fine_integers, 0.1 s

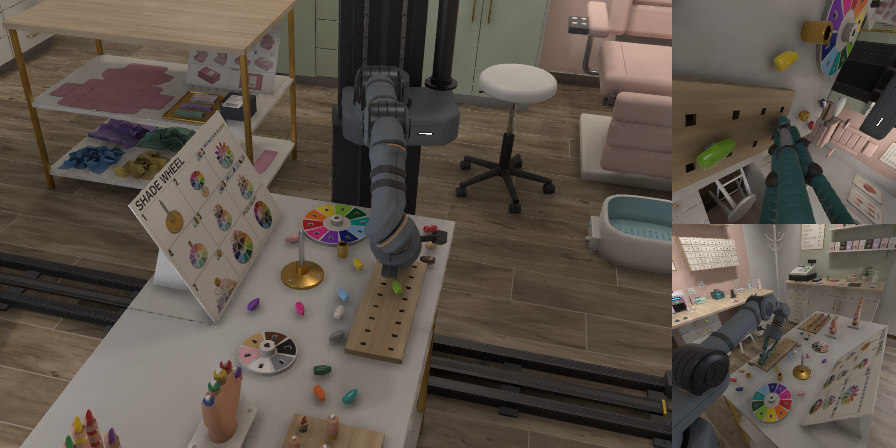R 521 25 36, -66 18 -73, -58 -74 34, 12. Base. Camera 1769 -139 985, -82 1 -57, 1 100 1
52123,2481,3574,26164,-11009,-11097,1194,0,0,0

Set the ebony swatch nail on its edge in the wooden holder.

52127,2481,3564,26171,-11009,-11090,2415,2,-17,-1
